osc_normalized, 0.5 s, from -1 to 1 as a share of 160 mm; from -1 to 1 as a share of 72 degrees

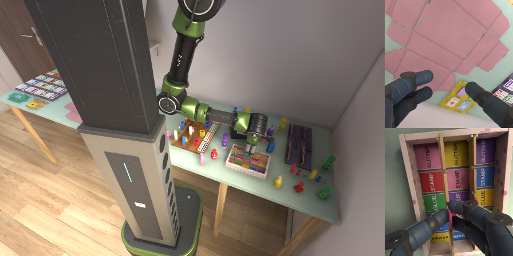R 124 -451 59, -3 1 -100, -97 22 3, 0, tips 0 -7 144, 12 7 146, -12 7 146. L 378 429 280, 17 22 -96, -28 94 17, 39, tips 0 29 145, 12 -27 146, -12 -27 146. Base. Camera -550 -319 792, 72 16 -67, 20 -98 -1

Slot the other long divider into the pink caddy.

[-0.007, 0.002, -0.006, 0.000, 0.004, 0.000, 1.00, 0.000, 0.000, 0.000, 0.000, 0.000, 0.000, 0.000, 0.000, 0.000, 0.000, 0.000, 0.000, 0.000, 0.000, 0.000, 0.38, 0.000, 0.000, 0.000, 0.000, 0.000, 0.000, 0.000, 0.000, 0.000, 0.000, 0.000, 0.000]
